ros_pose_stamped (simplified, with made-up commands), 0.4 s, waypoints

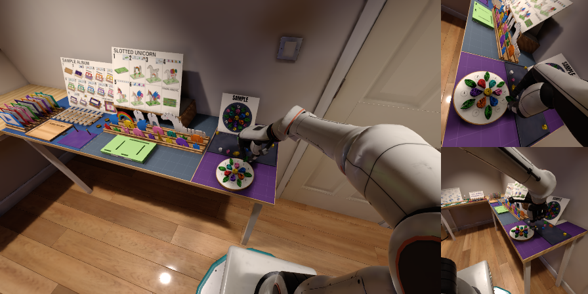R 505 178 68, 2 0 -100, 60 80 1, 0, tips 20 53 176, 22 86 178, 9 62 98, -14 58 88, -30 57 79. Camera 19 177 611, 68 17 -71, 25 -97 0
pose: {position: {x: 0.5048, y: 0.1779, z: 0.0677}, orientation: {x: 0.314, y: 0.949, z: 0.003, w: 0.009}}
gripper: {position: 0.0003}
thumb: {thumb_x: 0.0203, thumb_y: 0.0526, thumb_z: 0.1765}
index: {index_x: 0.0224, index_y: 0.0865, index_z: 0.1778}
middle: {middle_x: 0.0085, middle_y: 0.0620, middle_z: 0.0979}
ring: {ring_x: -0.0138, ring_y: 0.0582, ring_z: 0.0876}
little: {little_x: -0.0304, little_y: 0.0566, little_z: 0.0795}

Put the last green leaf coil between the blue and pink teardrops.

pose: {position: {x: 0.4923, y: 0.1836, z: 0.0645}, orientation: {x: 0.291, y: 0.957, z: 0.003, w: -0.001}}
gripper: {position: 0.0000}
thumb: {thumb_x: 0.0210, thumb_y: 0.0568, thumb_z: 0.1754}
index: {index_x: 0.0232, index_y: 0.0829, index_z: 0.1769}
middle: {middle_x: 0.0074, middle_y: 0.0619, middle_z: 0.0984}
ring: {ring_x: -0.0139, ring_y: 0.0583, ring_z: 0.0876}
little: {little_x: -0.0300, little_y: 0.0565, little_z: 0.0796}
